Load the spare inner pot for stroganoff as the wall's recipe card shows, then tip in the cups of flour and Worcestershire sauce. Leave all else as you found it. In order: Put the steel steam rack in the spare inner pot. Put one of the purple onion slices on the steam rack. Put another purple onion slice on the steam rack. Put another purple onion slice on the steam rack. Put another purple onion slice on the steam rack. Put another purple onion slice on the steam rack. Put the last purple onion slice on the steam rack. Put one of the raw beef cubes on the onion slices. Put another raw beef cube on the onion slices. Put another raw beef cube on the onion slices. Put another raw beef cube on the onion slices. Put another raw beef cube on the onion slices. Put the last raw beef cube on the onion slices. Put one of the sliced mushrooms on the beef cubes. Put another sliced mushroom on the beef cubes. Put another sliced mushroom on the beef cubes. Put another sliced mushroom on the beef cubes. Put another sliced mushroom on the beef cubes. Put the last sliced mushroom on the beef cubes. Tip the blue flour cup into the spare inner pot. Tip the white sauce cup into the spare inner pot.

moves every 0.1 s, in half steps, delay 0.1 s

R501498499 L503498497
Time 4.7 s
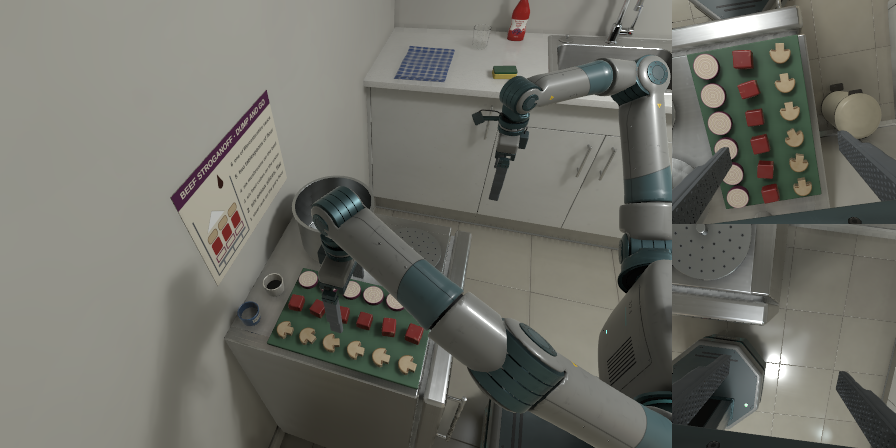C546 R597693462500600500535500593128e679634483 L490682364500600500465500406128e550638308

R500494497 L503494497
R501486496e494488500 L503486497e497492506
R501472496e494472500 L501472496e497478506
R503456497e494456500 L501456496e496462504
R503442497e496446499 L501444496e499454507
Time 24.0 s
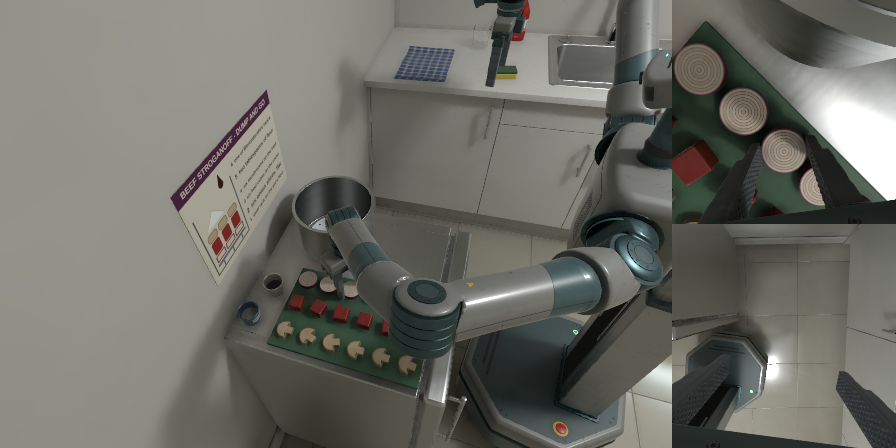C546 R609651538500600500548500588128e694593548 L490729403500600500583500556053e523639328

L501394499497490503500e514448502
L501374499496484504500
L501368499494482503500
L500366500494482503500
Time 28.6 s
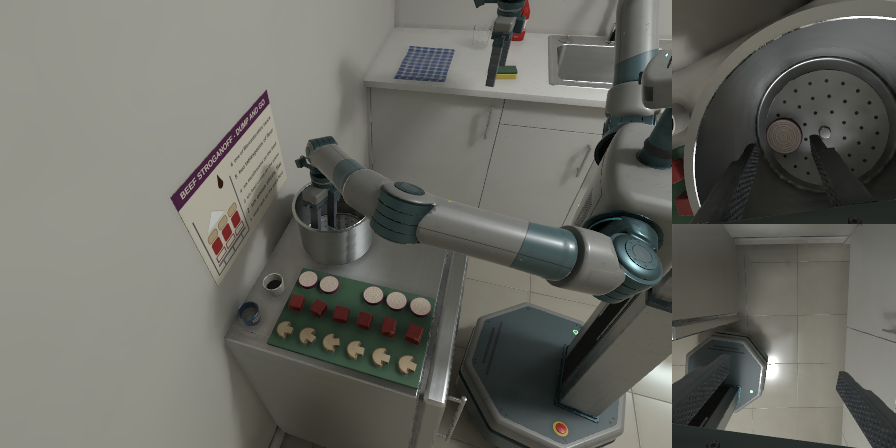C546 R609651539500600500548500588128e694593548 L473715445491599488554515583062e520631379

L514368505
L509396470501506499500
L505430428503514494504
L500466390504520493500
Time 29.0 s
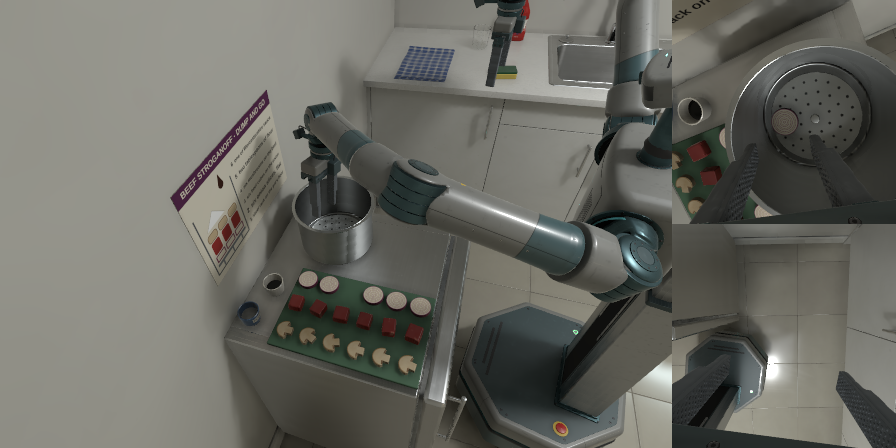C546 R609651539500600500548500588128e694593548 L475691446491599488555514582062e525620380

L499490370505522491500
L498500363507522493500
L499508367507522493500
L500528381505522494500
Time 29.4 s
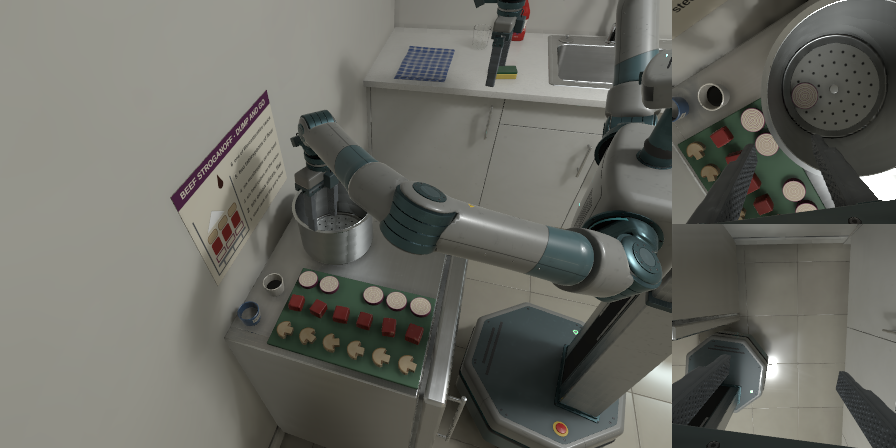C546 R609651538500600500548500588128e694593548 L475687430494599492564511576066e524618359

L500556401504522493500e497536407
L501590435504522493500
L502614469504522493500
L503624491505522494500
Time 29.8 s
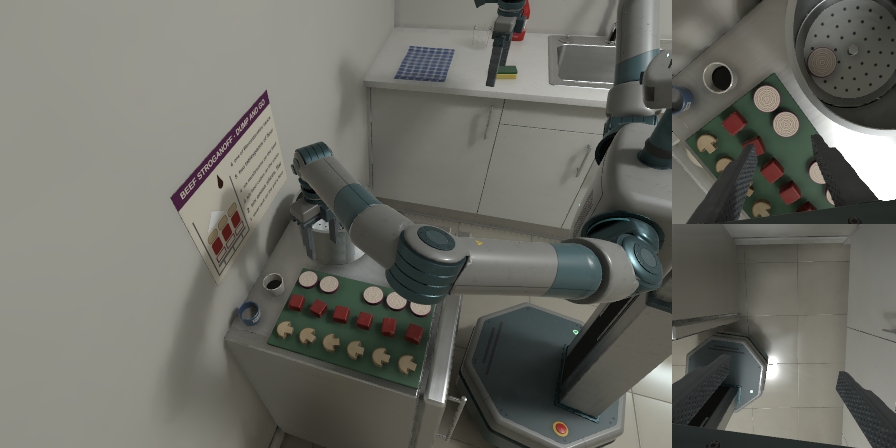C546 R609651538500600500548500588128e694593548 L475695410497600496574505567066e524624341

L503622500505520494500
L503602500506514497500
L504578498504508498500
L503544497
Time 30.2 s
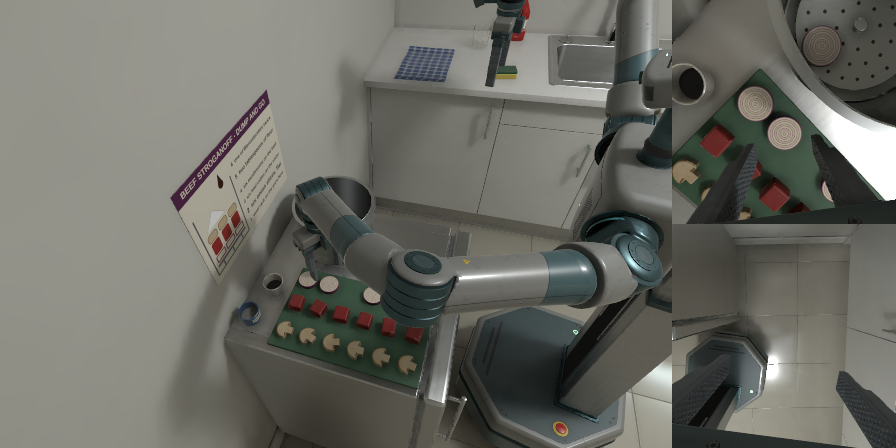C546 R609651538500600500548500588128e694593548 L475715409500600499582501558066e521634338

L504520498
hold
hold
hold
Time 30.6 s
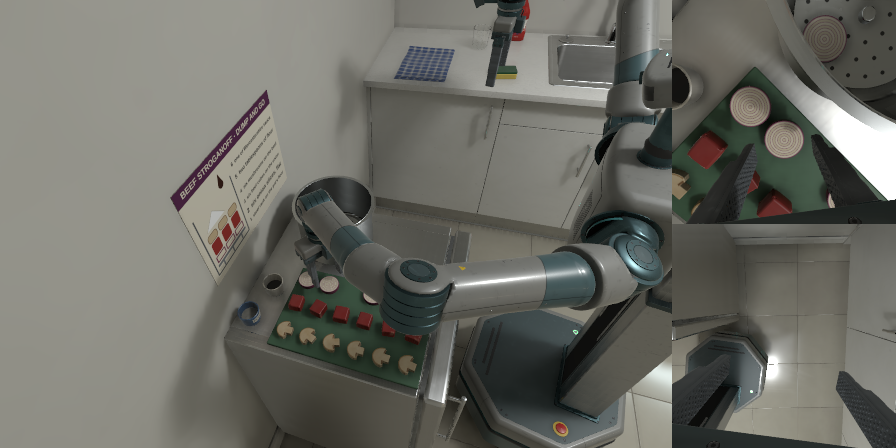C546 R609651538500600500548500588128e694593548 L475721409500600500582500557066e520638337

hold
L500520500e496504513
L500542500
L501554499
L501550499
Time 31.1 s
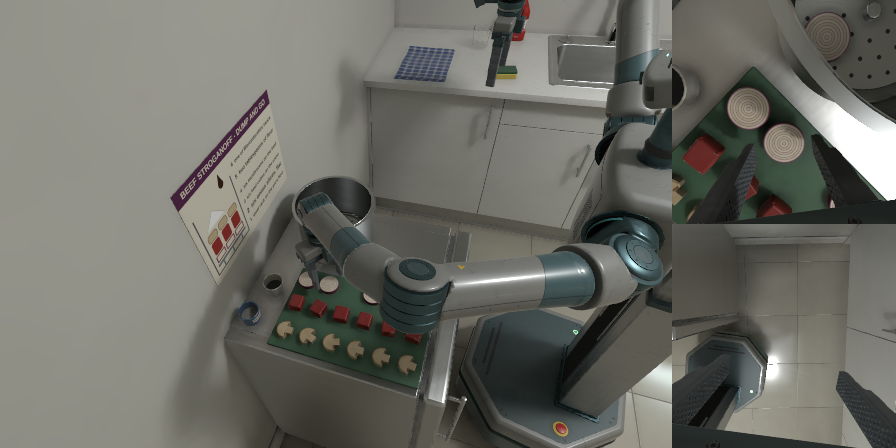C546 R609651538500600500548500588128e694593548 L475725409500600500582500557066e520638338

L501532499
hold
hold
hold
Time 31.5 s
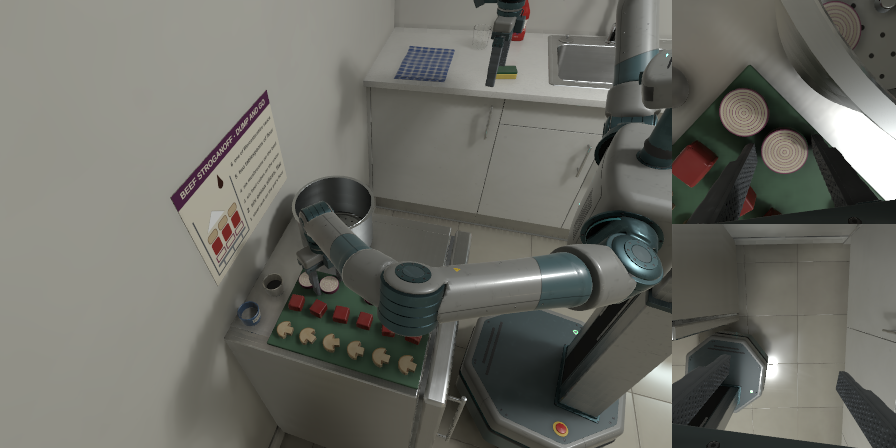C546 R609651538500600500548500588128e694593548 L475731409500600500582500557066e519641339

L503498500500500500497
L501498499500500500496
L501498499500500500497
hold
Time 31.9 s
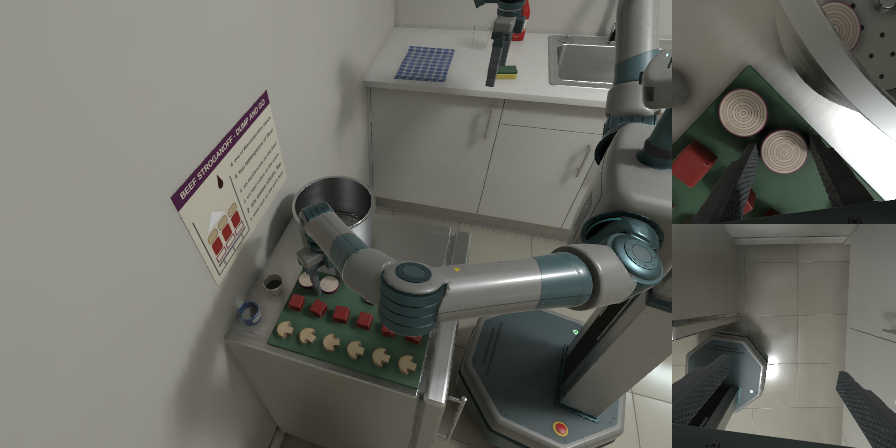C546 R609651538500600500548500588128e694593548 L475731409500600500582500557060e519641339

L501498499500500500497
hold
L503498500500500500497
hold
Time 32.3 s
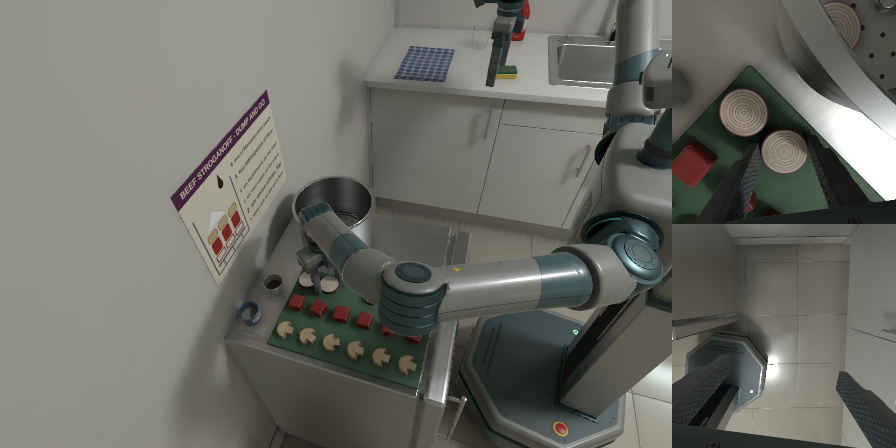C546 R609651538500600500548500588128e694593548 L475731409500600500582500557057e519641339

L503498500500500500497
hold
hold
hold
L501474499
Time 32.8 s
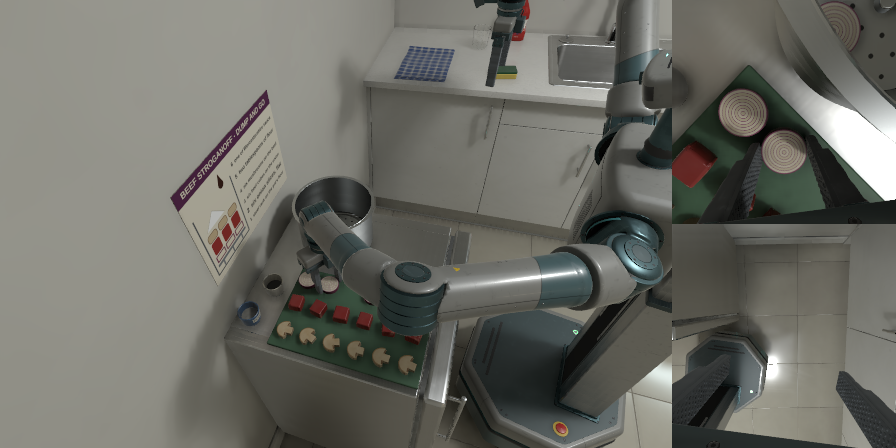C546 R609651538500600500548500588128e694593548 L475731409500600500582500557053e519641339

L501446499
L501408499503496500500
L503384500504490498500
L503366500506486497500e516444498
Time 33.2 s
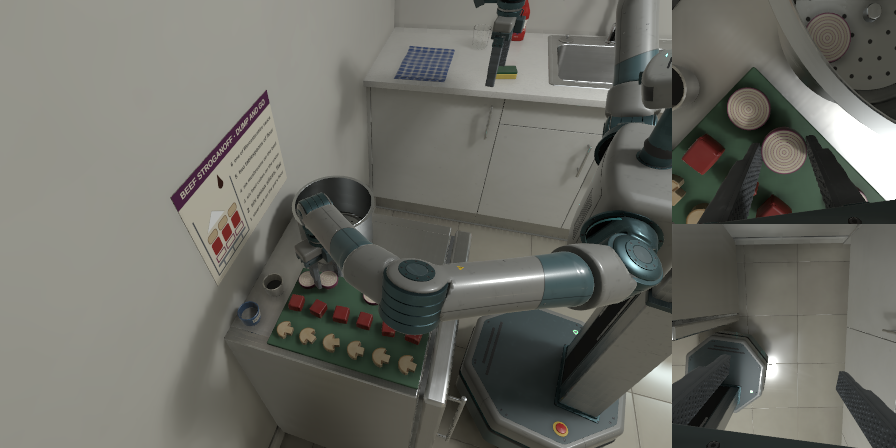C546 R609651538500600500548500588128e694593548 L475722409500600501582499557053e520638338

L504360501504482496500
L505358510504482496500
L509368525504482496500
L516404562505482494500
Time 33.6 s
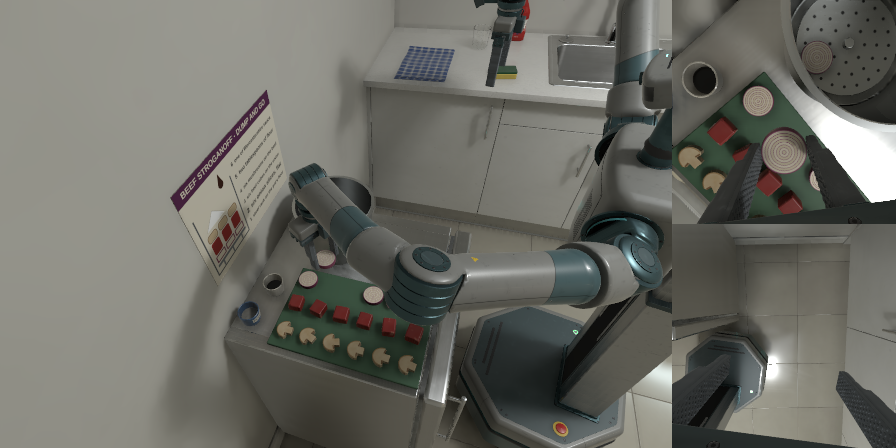C546 R609651538500600500548500588128e694593548 L475699410502600504576496565053e523629337

L524444600505482494500
L528478628504482493500e490482609
L531492639504482496500
L531498642504480496500
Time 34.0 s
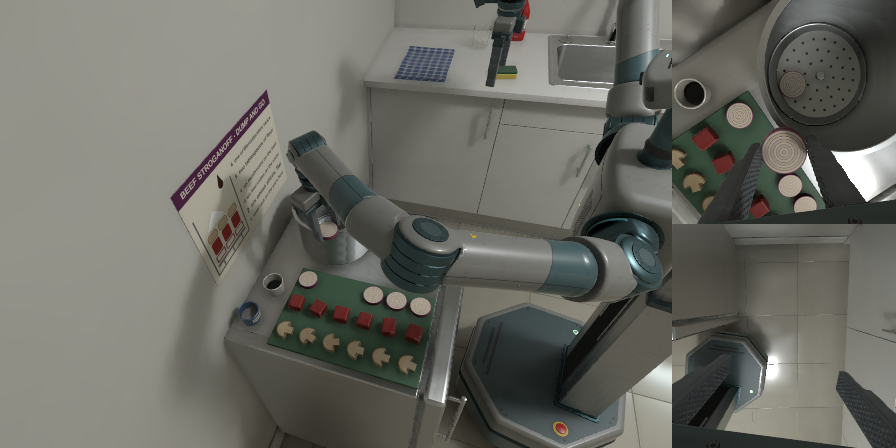C546 R609651538500600500548500588128e694593548 L478689426505600507568491572053e523624348

L534498639504480496500
L532498635505482494500
L529498629507484496500
L524498608506486497500
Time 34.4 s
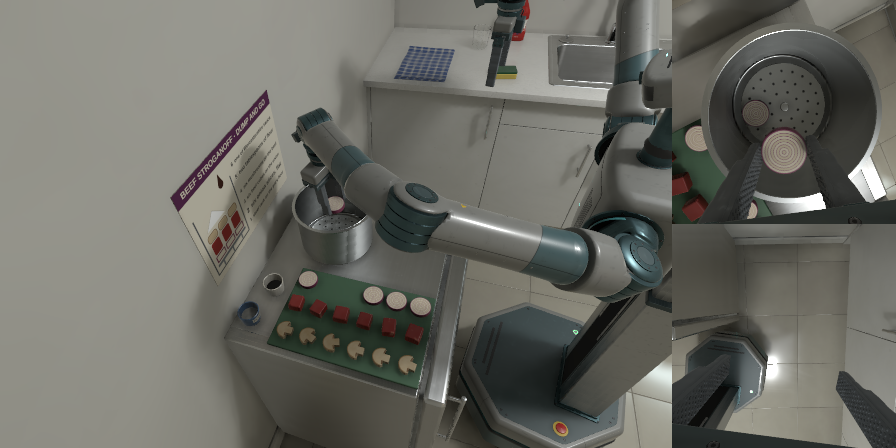C546 R609651539500600500548500588128e694593548 L482689447507599509560488579053e522623367

L519500582504488498500
L513498548
hold
hold
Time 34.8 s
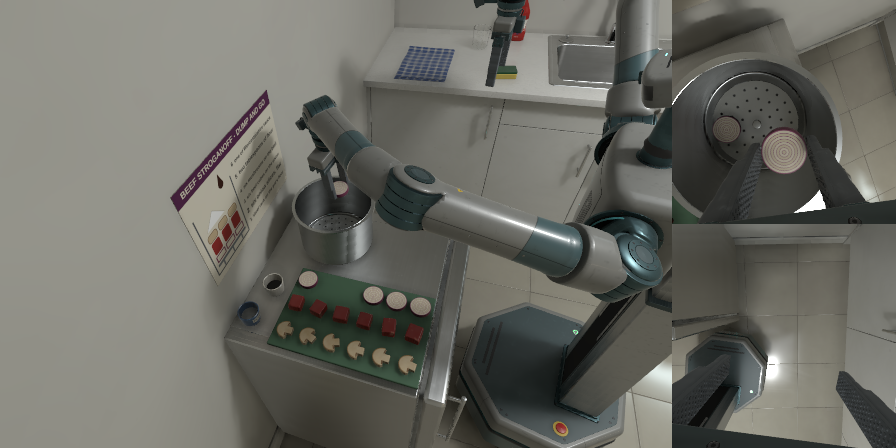C546 R609651539500600500548500588128e694593548 L486689463508599512554486583053e523624380

hold
L500498497
hold
L503510500
L506534503
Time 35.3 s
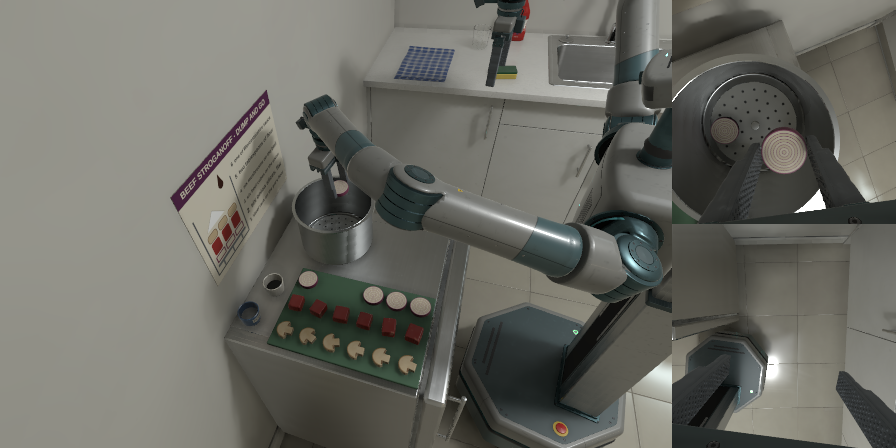C546 R609651539500600500548500588128e694593548 L486689463508599512554485583053e523624381

L506566505
L507598510e486544512
L510620512e485554513
L512632514e484562520
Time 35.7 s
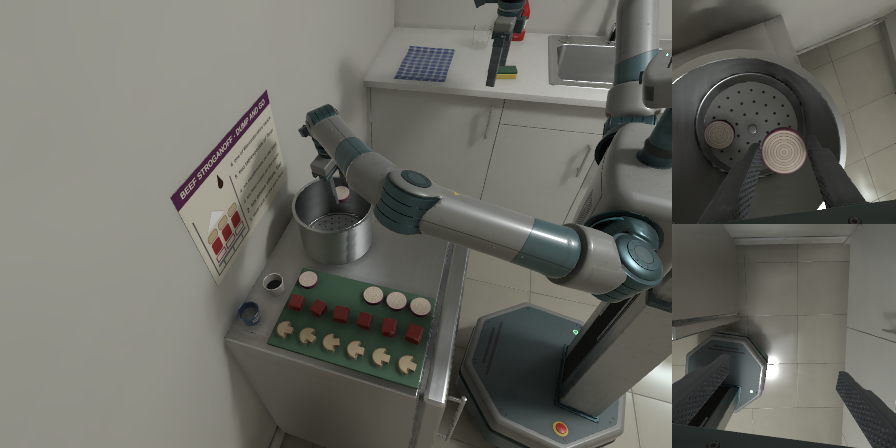C546 R609651539500600500548500588128e694593548 L486696464508599512554485583053e522628381

L512626514
L510610512
L509586508
L507560504
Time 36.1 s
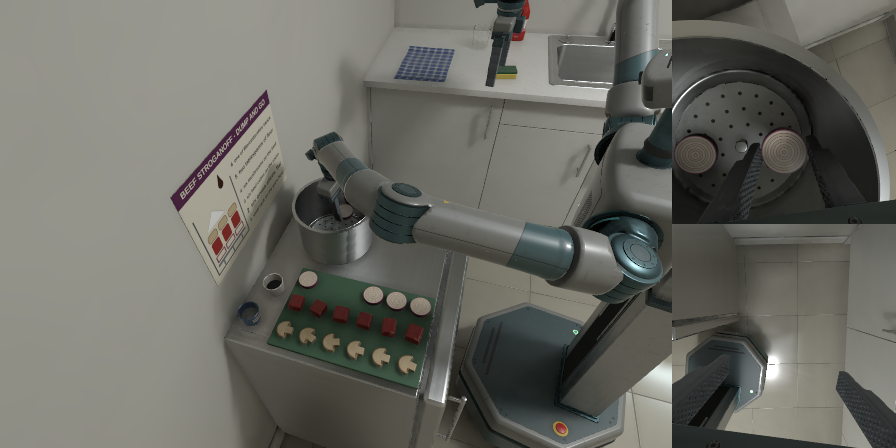C546 R609651539500600500548500588128e694593548 L488720467508599512554486583053e519637383

L504536501
L503518500
L501506499501500499509
hold
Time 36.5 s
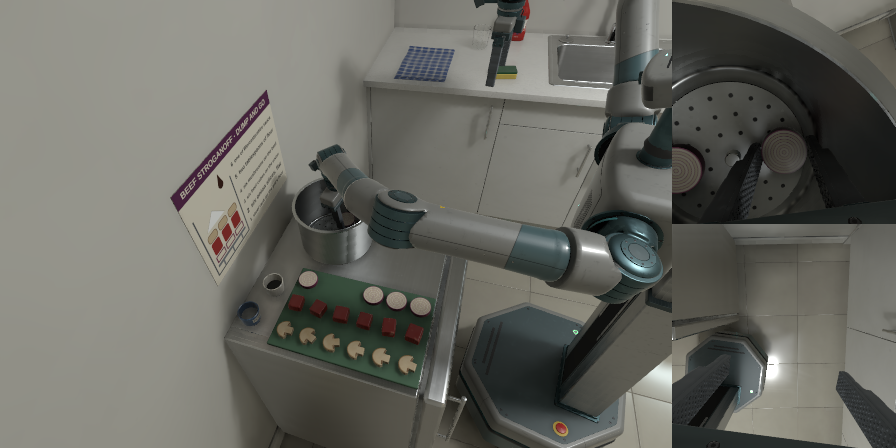C546 R609651539500600500548500588128e694593548 L489728468508599512554485583053e518642384

hold
L501498499500500500500
hold
hold
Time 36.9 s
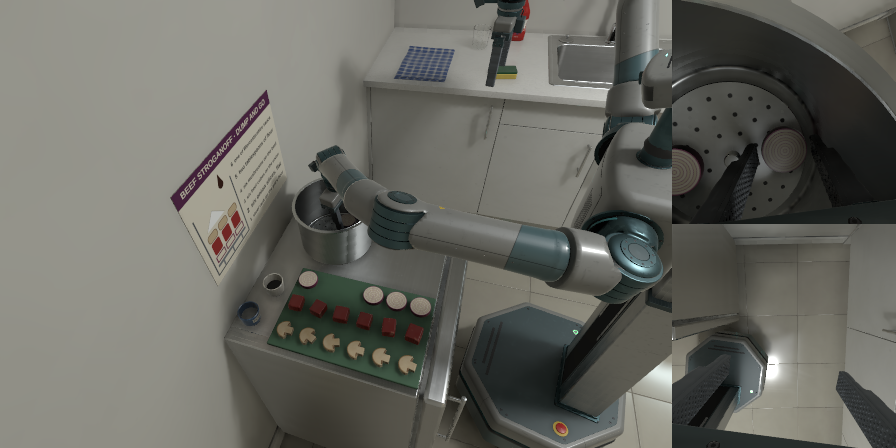C546 R609651539500600500548500588128e694593548 L489728468509599513554485583062e518642384

hold
L500476494
L497450492
L494414489
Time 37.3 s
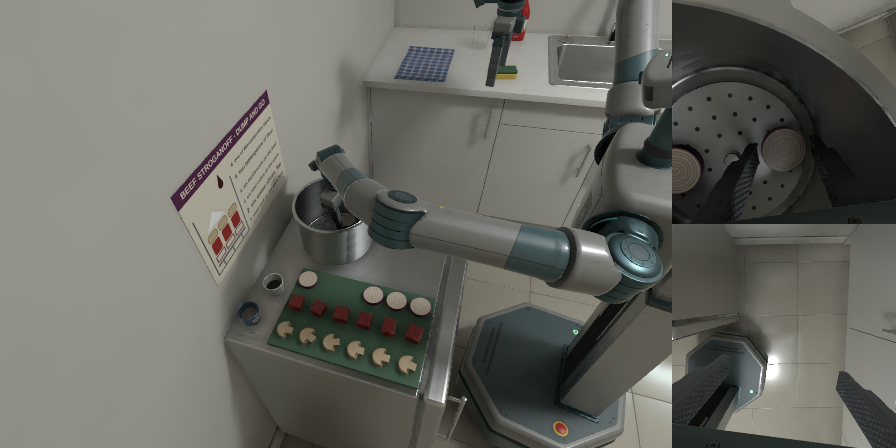C546 R609651539500600500548500588128e694593548 L489727468508599512554485583062e518642384

L491390486
L490372482
L490364479
L488362478e520438499
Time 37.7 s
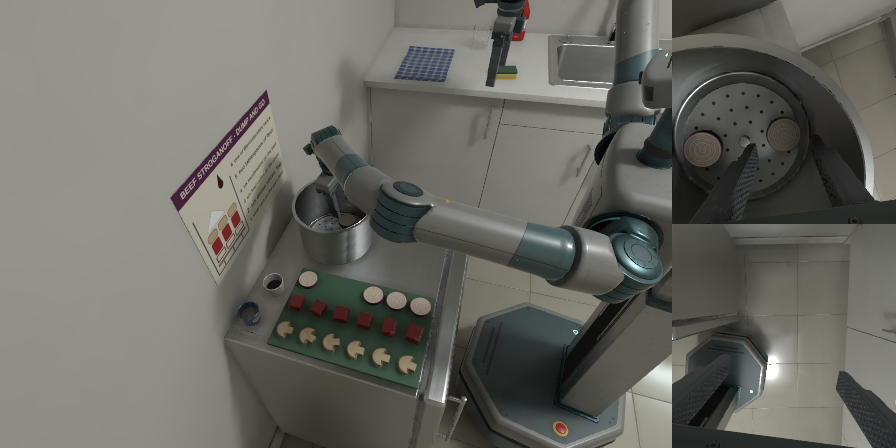C546 R609651539500600500548500588128e694593548 L487712467508599513554485583062e520634382

L486368471500504500500
L473398447499514501500
L458434416497526506504
L443470388496534507500
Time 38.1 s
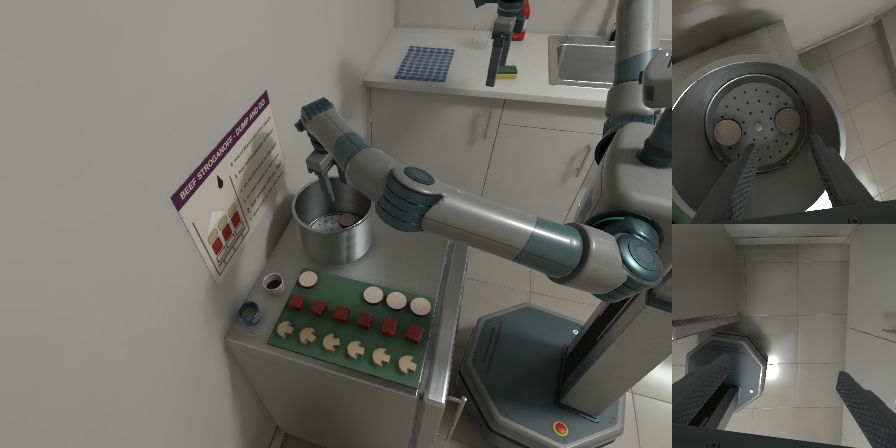C546 R609651539500600500548500588128e694593548 L484689461508599512558485580062e523624380

L439490376496540507500
L436500370496540507500
L436502373496540507500
L436504373496540507500e494514437
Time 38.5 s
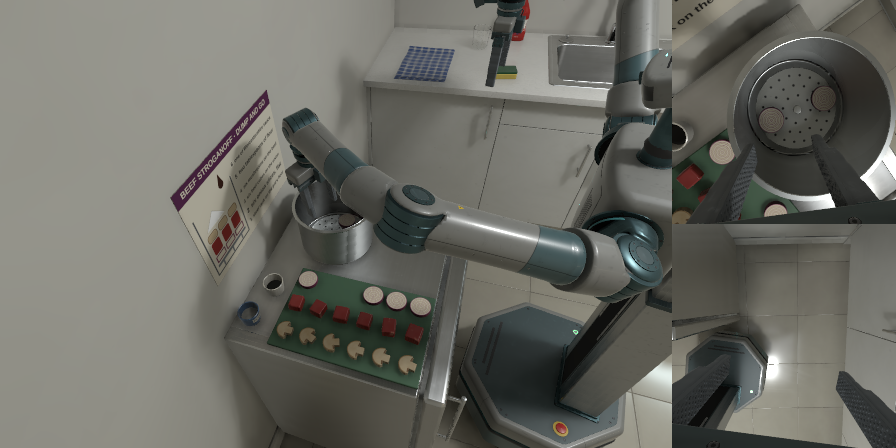C546 R609651538500600500548500588128e694593548 L473687441506599509575490566066e521625368

L437508374496540507500e496514441
L443526383496540507500e493520446
L451548401496540507500
L467584433495540506500
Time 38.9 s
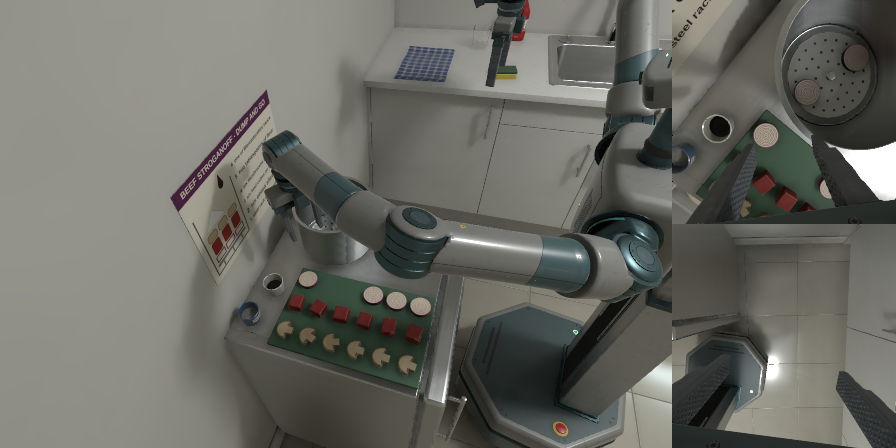C546 R609651538500600500548500588128e694593548 L464689423504600506587494549066e520627357

L483612465495540506500
L495628487493538504500
L500626494495536506500
L503604497496526504500
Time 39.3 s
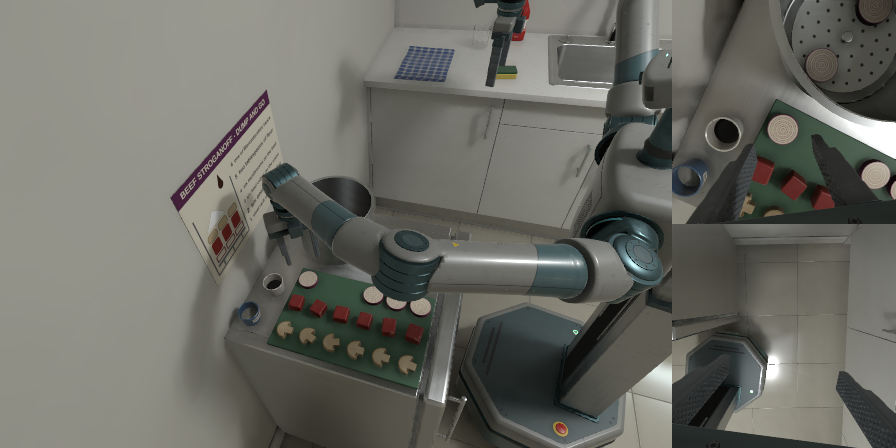C546 R609651538500600500548500588128e694593548 L460705414502600502596497528066e518635351

L503578497497516503500
L503546500
hold
hold
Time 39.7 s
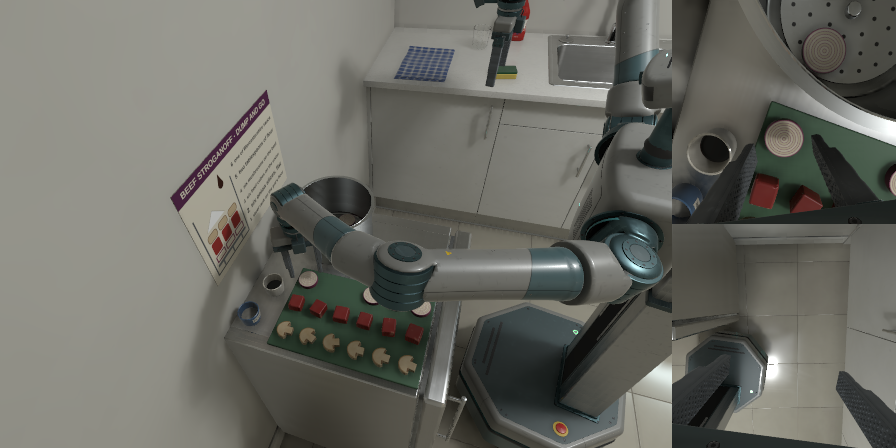C546 R609651538500600500548500588128e694593548 L460721414501600499599500516066e517642351

L501498499501500501500
hold
hold
hold
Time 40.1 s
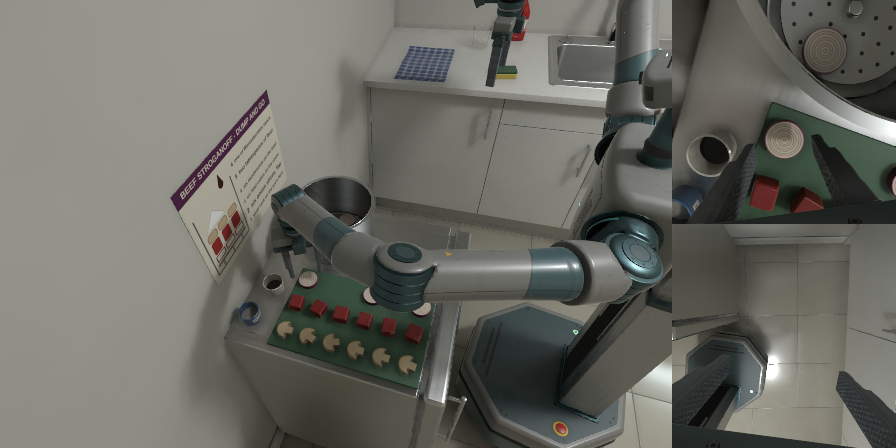C546 R609651538500600500548500588128e694593548 L460721414500600500599500516066e517643351

L501520499
L501542499e496518510
L503554497
L501550499
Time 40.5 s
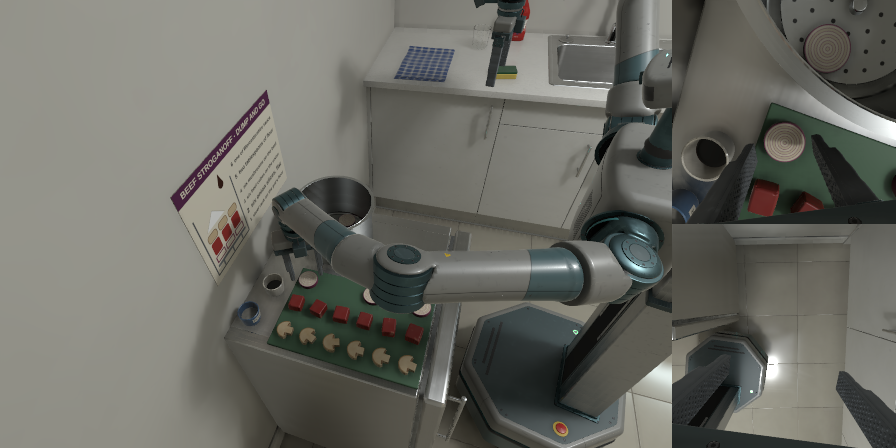C546 R609651538500600500548500588128e694593548 L460725414500600500599500516066e516644351

L501532499
hold
hold
hold
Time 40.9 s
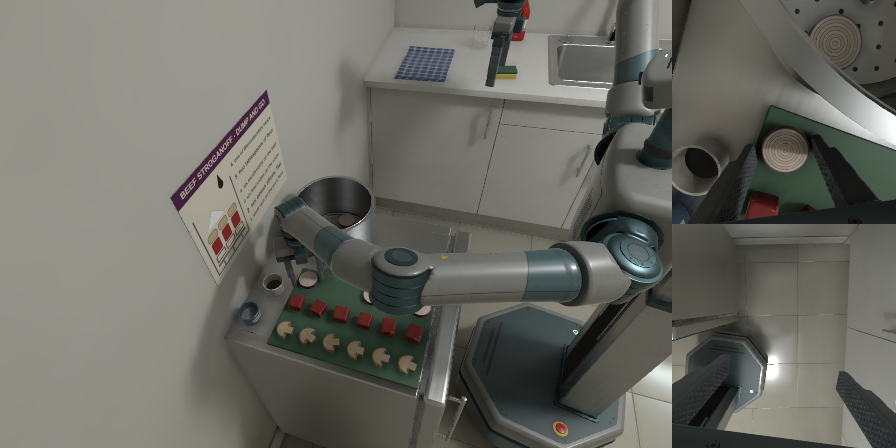C546 R609651538500600500548500588128e694593548 L460731414500600500599500516066e516646351

L504498498500500500497
L503498500500500500496
L501498499500500500497
hold
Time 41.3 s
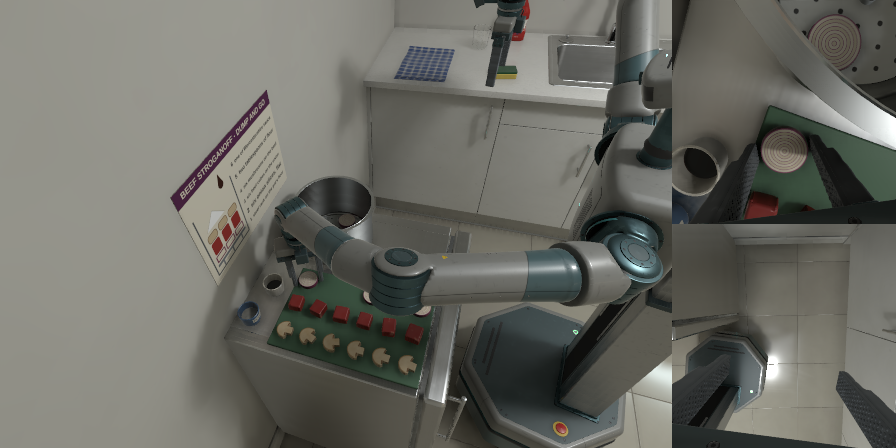C546 R609651538500600500548500588128e694593548 L460731414500600500599500516062e516647351

L501498499500500500497
hold
L503498500500500500497
hold
